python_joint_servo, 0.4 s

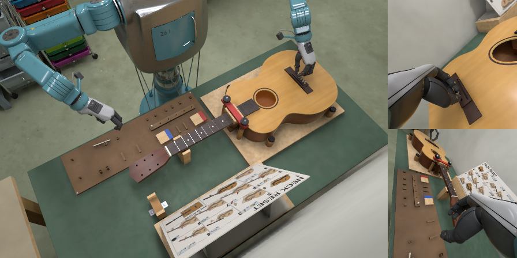R joints 118 104 -105 122 103 -63 -24, 366 -401 204, 0 0 -100, 77 64 0, 41, tips 15 19 125, 24 74 126, 6 74 125. L joints 68 76 -66 109 59 -55 40, 517 385 144, 4 -2 -100, -100 0 -4, 7, tips 15 -36 125, 24 -58 125, 6 -58 125. Torso joints 316. Base. Camera 919 -389 1089, -38 24 -89, 52 85 0
right.servo_j([2.054, 1.807, -1.828, 2.124, 1.795, -1.097, -0.418])
right.gripper.move(0.041)
right.move_thumb(0.015, 0.019, 0.125)
right.move_index(0.024, 0.074, 0.126)
right.move_middle(0.006, 0.074, 0.125)
left.servo_j([1.184, 1.327, -1.158, 1.908, 1.029, -0.962, 0.701])
left.gripper.move(0.007)
left.move_thumb(0.015, -0.036, 0.125)
left.move_index(0.024, -0.058, 0.125)
left.move_middle(0.006, -0.058, 0.125)
torso.move(0.316)
base.move(0.000, 0.000, 0.000)

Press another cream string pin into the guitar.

right.servo_j([2.054, 1.809, -1.827, 2.126, 1.795, -1.098, -0.417])
left.servo_j([1.228, 1.259, -1.144, 1.828, 1.075, -1.043, 0.636])
left.gripper.move(0.009)
left.move_thumb(0.015, -0.035, 0.125)
left.move_index(0.024, -0.059, 0.125)
